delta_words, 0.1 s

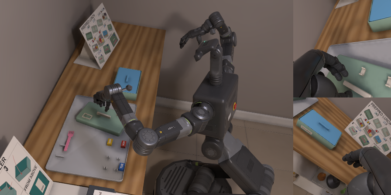R 396 1039 1811, 0 100 1, -99 0 11, 96, tips 15 -12 123, 21 106 124, 4 106 125, -13 107 122, -28 104 102. L -73 1221 1413, 0 100 4, 53 3 -85, 27, tips 15 -26 125, 23 -67 126, 6 -67 126, -10 -40 66, -21 -39 60. Base. Camera 1321, 8 62 78, 99 -12 0

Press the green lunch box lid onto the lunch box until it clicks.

R right 0 tipaway 0t500500500 L up 1 ccw 10 close 1t500500500i500500500m500500500r500500500l500500500 B500500500
